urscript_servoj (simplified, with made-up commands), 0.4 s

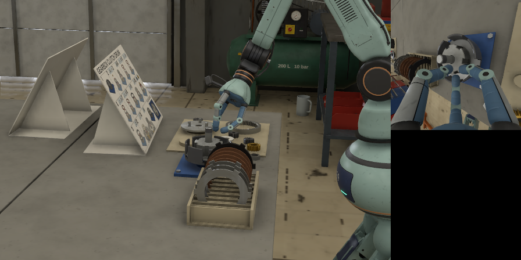R joints 29 18 130 78 46 35, 417 -52 108, 45 50 -74, -48 -56 -67, 14, tips 0 -15 147, 13 8 146, -13 7 147. Torso joints 271. Base. Camera 548 1740 644, -3 -96 -29, -100 3 1
servoj([0.5015, 0.3196, 2.2648, 1.3644, 0.8040, 0.6094])
rq_move(230)
set_thumb([0.000, -0.015, 0.147])
set_index([0.013, 0.008, 0.146])
set_middle([-0.013, 0.007, 0.147])
set_torso([0.271])
set_base([0.000, 0.000, 0.0000])

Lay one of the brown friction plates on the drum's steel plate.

servoj([0.2040, 0.1164, 2.1616, 0.7797, 0.6715, 1.2752])
set_thumb([0.000, -0.014, 0.147])
set_base([0.000, 0.000, -0.0001])
